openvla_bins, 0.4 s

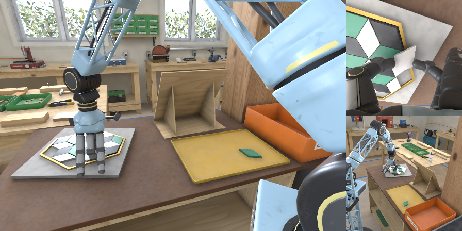R -288 139 695, -1 92 39, 24 38 -89, 38, tips 0 -32 158, 30 110 169, 0 29 160, -30 117 164. Base. Camera 1329, 1 -92 -39

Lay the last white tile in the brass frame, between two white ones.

77 134 113 129 80 107 39 128 128 128 128 128 128 128 128 128 128 128 128 128 128 128
